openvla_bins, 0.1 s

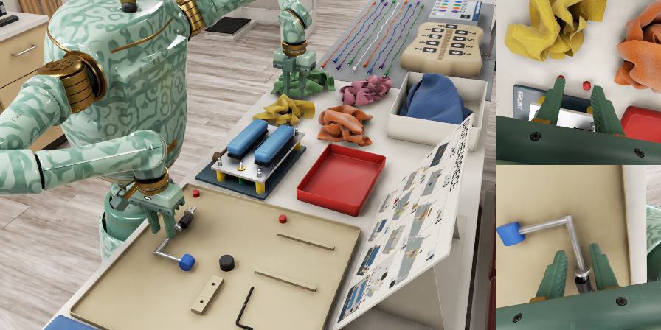R -185 141 1019, 6 82 57, -89 -21 40, 30. L 134 -215 1353, 5 81 58, 87 25 -42, 34. Base. Camera 737, -6 -82 -57

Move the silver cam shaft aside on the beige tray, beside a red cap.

129 131 130 128 127 128 69 128 128 128 128 128 128 79 128 128 128
